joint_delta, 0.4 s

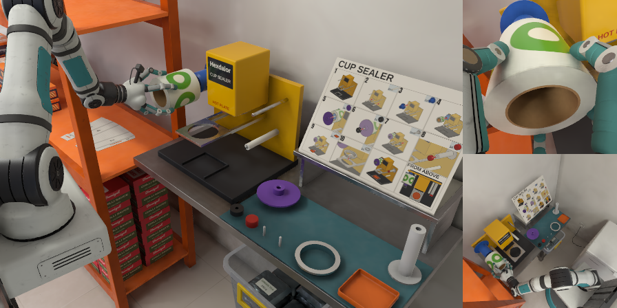R joints -57 36 110 -112 58 -50, 575 430 1052, 96 4 -26, -24 -32 -92, 117, tips 0 -66 147, 62 -20 147, 40 54 147, -39 53 147, -61 -20 147. Torso joints 704. Base. Camera 6 -747 1619, 50 68 -53, 81 -59 0

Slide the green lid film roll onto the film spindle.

R532528449476479487485t500529497i457514491m474464492r530468492l541509491 B500500500
